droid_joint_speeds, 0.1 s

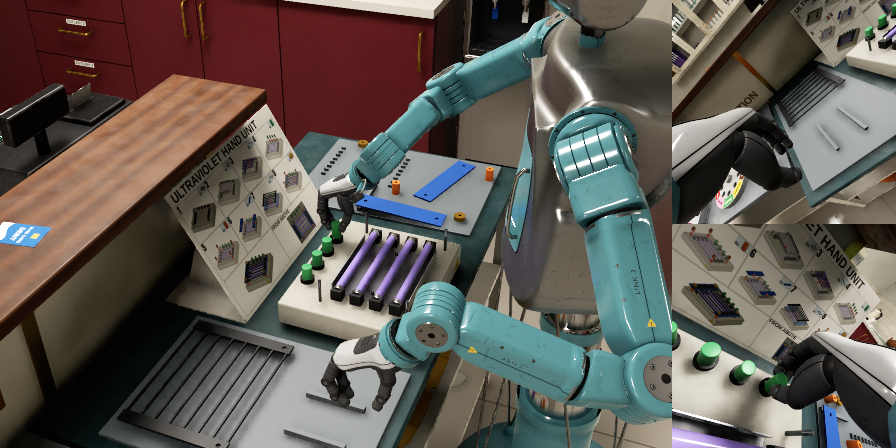R joints 55 28 -79 100 17 -92 97, 488 -144 99, 0 0 -100, 88 -47 0, 12, tips 14 34 124, 24 61 125, 6 61 125. L joints -24 48 36 124 62 -72 -5, 349 441 203, 0 0 -100, -98 18 0, 30, tips 15 -24 124, 23 -69 125, 7 -70 125. Torso joints 360. Base. Camera 227 1266 1070, 15 -81 -56, -99 -17 -2

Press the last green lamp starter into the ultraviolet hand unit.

[-0.03, -0.01, -0.11, -0.10, -0.05, 0.12, 0.08, 1.00, 0.006, 0.011, -0.003, 0.000, 0.000, 0.000, 0.000, 0.000, 0.000, 0.00, 0.00, 0.00, 0.00, 0.00, 0.00, 0.00, 0.69, 0.000, 0.000, 0.000, 0.000, 0.000, 0.000, 0.000, 0.000, 0.000, 0.000, 0.000, 0.000, 0.00]
